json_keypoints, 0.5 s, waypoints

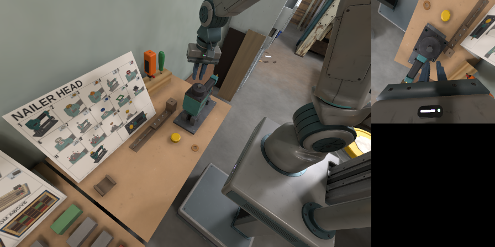R 474 -58 242, 0 0 -100, 75 66 0, 16. Base. Camera 253 453 650, 24 -56 -79, -81 -57 16
{"arm": {"points": [473.8, -58.4, 361.8, 460.3, -70.0, 241.7, 487.3, -46.1, 241.8]}, "base": [0.0, 0.0, 0.000]}

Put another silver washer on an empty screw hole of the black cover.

{"arm": {"points": [494.4, 12.6, 376.3, 476.2, 1.7, 256.3, 512.1, 23.6, 256.3]}}
